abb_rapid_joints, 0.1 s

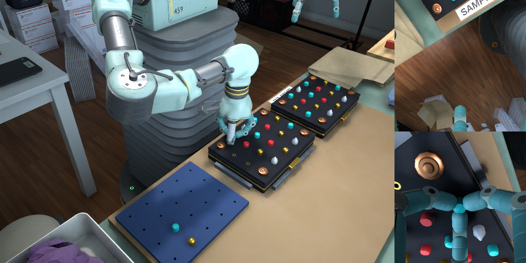R joints 72 34 -90 120 -143 107 111, 396 -119 65, 1 1 -100, -51 86 0, 10, tips 0 -13 132, 11 6 132, -12 6 133. L joints 105 65 -80 130 -117 130 -68, 342 296 304, 0 0 -100, 0 -100 0, 142, tips 0 82 147, 71 -41 147, -71 -41 147. Torso joints 333. Base. Camera 796 -679 661, -53 55 -64, 72 70 1
T_ROB_R: MoveAbsJ [71.6,34.1,-89.6,119.8,-143.1,107.4,110.8], vmax, fine, tool0;
T_ROB_R: g_MoveTo 10.3;
T_ROB_R: Set_thumb [0.0,-13.2,132.0];
T_ROB_R: Set_index [10.8,6.2,131.8];
T_ROB_R: Set_middle [-12.3,6.5,132.5];
T_ROB_L: MoveAbsJ [104.6,64.8,-80.1,130.4,-116.6,129.5,-68.2], vmax, fine, tool0;
T_ROB_L: g_MoveTo 142.1;
T_ROB_L: Set_thumb [0.0,82.0,146.6];
T_ROB_L: Set_index [71.1,-41.1,146.5];
T_ROB_L: Set_middle [-71.1,-41.0,146.5];
Set_torso [332.9];
Set_base [0.0,0.0,0.0];

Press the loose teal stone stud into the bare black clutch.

T_ROB_R: MoveAbsJ [71.5,33.9,-89.8,119.3,-142.7,107.5,110.5], vmax, fine, tool0;
T_ROB_R: g_MoveTo 0.0;
T_ROB_R: Set_thumb [0.0,-3.2,126.0];
T_ROB_R: Set_index [-3.2,-1.8,121.8];
T_ROB_R: Set_middle [2.7,-1.5,122.6];
T_ROB_L: MoveAbsJ [104.7,64.7,-80.2,130.2,-116.6,129.6,-68.3], vmax, fine, tool0;
Set_base [-0.1,0.1,0.0];
